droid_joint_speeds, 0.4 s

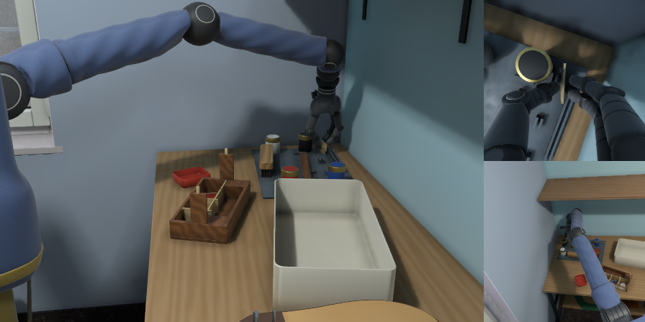R joints -3 105 -122 40 62 37 -118, 19 -1270 58, 18 -14 -97, -29 -95 9, 15, tips 0 -19 176, 15 18 178, -15 18 178. Torso joints 546. Base. Camera -1210 -4 616, 76 -56 -34, -60 -80 -1

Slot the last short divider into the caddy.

[-0.02, -0.03, 0.01, 0.00, -0.02, -0.02, -0.02, 0.90, 0.000, 0.000, 0.000, 0.000, 0.000, 0.000, 0.000, 0.000, 0.000, 0.000, 0.000, 0.000, 0.000]
